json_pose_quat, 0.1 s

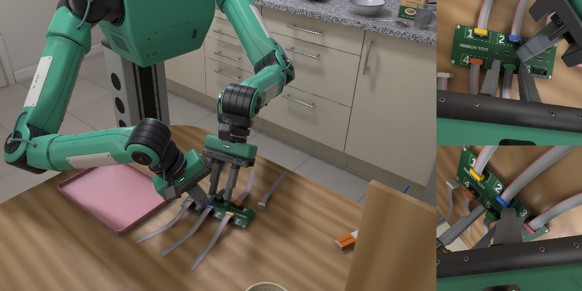R 608 -293 869, 21 46 -86, -33 -80 -51, 0. L 616 -253 877, 18 -47 -86, -94 -35 -1, 27. Camera 1171 -743 1502, -62 55 -56, 67 74 -2
{"right": {"position": [0.608, -0.293, 0.869], "rotation": [0.255, -0.946, 0.193, -0.060], "gripper": 0.000}, "left": {"position": [0.616, -0.253, 0.877], "rotation": [0.147, 0.791, -0.552, 0.218], "gripper": 0.027}}

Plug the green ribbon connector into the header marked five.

{"right": {"position": [0.608, -0.292, 0.855], "rotation": [0.248, -0.948, 0.194, -0.054]}, "left": {"position": [0.617, -0.254, 0.878], "rotation": [0.147, 0.791, -0.552, 0.217]}}
